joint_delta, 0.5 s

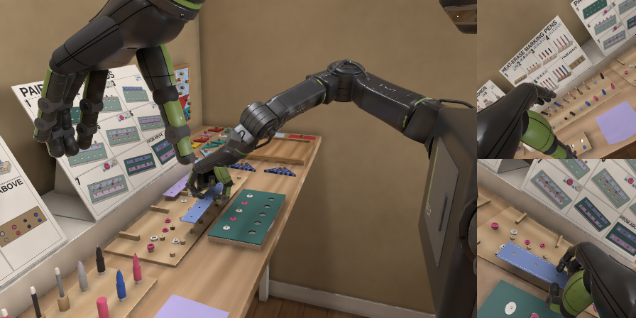R joints 108 43 -111 108 -115 58 -102, 535 -136 49, 0 12 -99, 100 0 0, 11, tips 17 29 106, 18 64 107, 6 45 63, -10 43 57, -22 42 51. L joints -4 133 34 102 119 -70 34, 423 285 327, 0 0 -100, -100 0 0, 96, tips 15 12 123, 21 -106 124, 4 -106 125, -13 -107 122, -28 -104 102. Torso joints 329. Base. Camera 214 566 435, 31 -89 -34, -94 -33 0

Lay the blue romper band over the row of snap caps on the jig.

R513592495602479515516489t501505499i500497498m500500500r500500500l500500500 L499500500500500501500500 B500500500
